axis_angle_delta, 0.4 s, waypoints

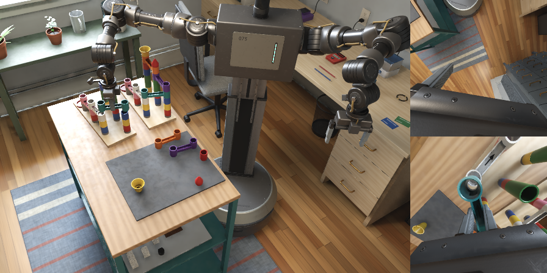R 227 -635 198, 0 0 -100, -98 -18 0, 21. L 538 329 420, 1 0 -100, 0 100 0, 110. Base. Camera 1524 -93 1368, -70 -6 -71, -11 99 3

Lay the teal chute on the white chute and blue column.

right position: -0.5 -1.1 -1.5; rotation: 0.01 -0.02 1.00 3.0; gripper: 0.0
left position: 0.1 0.0 0.0; rotation: 0.97 0.26 -0.01 0.1
base: 0.0 0.0 0.0
